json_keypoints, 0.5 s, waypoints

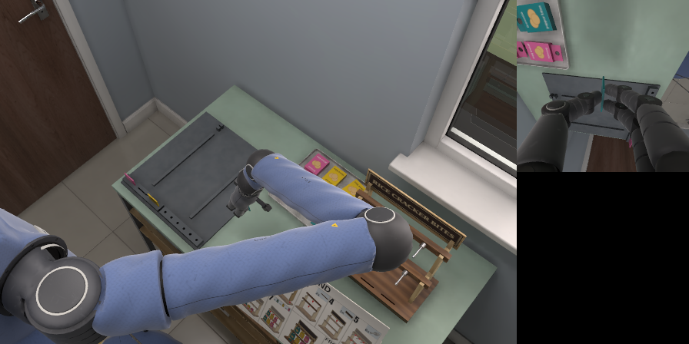R 641 -190 177, 16 26 -95, -97 22 -11, 0, tips 0 -12 176, 15 11 178, -15 10 178. Base. Camera 19 -694 1620, 43 31 -85, 52 -85 -4
{"arm": {"points": [621.2, -221.5, 291.1, 650.5, -192.5, 178.0, 631.1, -188.2, 175.8], "thumb": [0.0, -12.0, 176.4], "index": [15.2, 10.7, 178.5], "middle": [-15.2, 10.0, 178.4]}, "base": [0.0, 0.0, 0.000]}

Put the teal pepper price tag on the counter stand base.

{"arm": {"points": [623.6, -412.3, 317.7, 653.9, -381.4, 205.3, 634.6, -377.1, 203.1], "thumb": [0.0, -8.6, 175.4], "index": [15.2, 8.3, 177.5], "middle": [-15.2, 6.9, 177.7]}, "base": [0.1, 0.0, 0.000]}
